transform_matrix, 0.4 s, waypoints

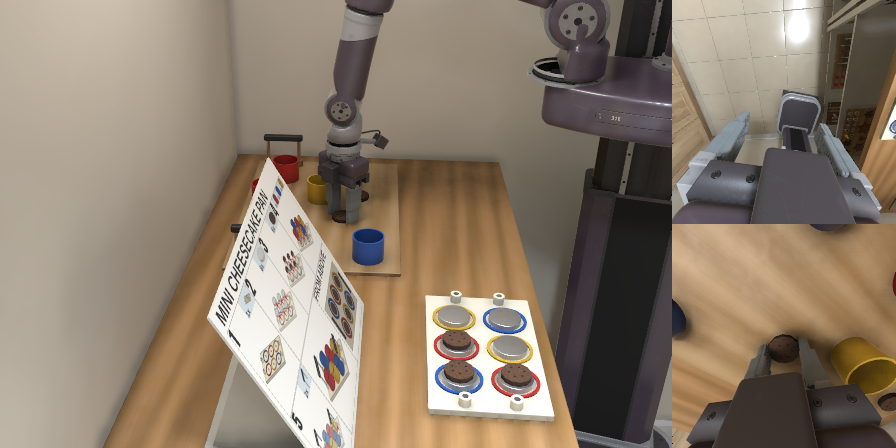R 130 -572 883, 0 1 -100, -45 -89 0, 42. L 441 212 1093, 0 0 -100, 0 -100 0, 94. Base. Camera 1437 -150 1594, -84 -28 -47, -32 95 0
right matrix: 0.893 -0.450 -0.002 0.130 -0.450 -0.893 0.006 -0.572 -0.005 -0.005 -1.000 0.883; gripper: 0.042
left matrix: 1.000 0.000 -0.002 0.441 0.000 -1.000 0.002 0.212 -0.002 -0.002 -1.000 1.093; gripper: 0.094
base: 0.000 0.000 0.000

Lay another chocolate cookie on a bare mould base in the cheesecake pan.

right matrix: 0.893 -0.450 -0.002 0.131 -0.450 -0.893 0.006 -0.570 -0.004 -0.004 -1.000 0.895; gripper: 0.039
left matrix: 1.000 0.000 -0.001 0.442 0.000 -1.000 0.001 0.212 -0.001 -0.001 -1.000 1.093
